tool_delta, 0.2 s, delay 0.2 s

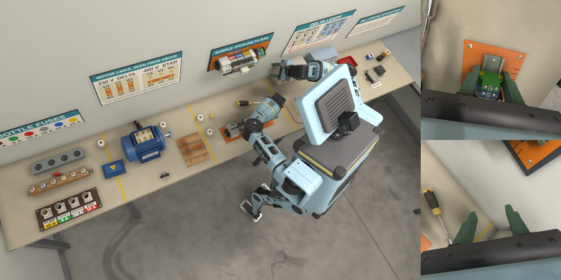R 558 1302 1051, -50 69 53, 9 -56 82, 53. L 580 1535 853, -1 100 -1, 43 -1 -90, 41. Base. Camera 1560, 13 91 40, 99 -14 0

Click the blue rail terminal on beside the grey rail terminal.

R500500501500500500500 L500500520500500500490 B500500500
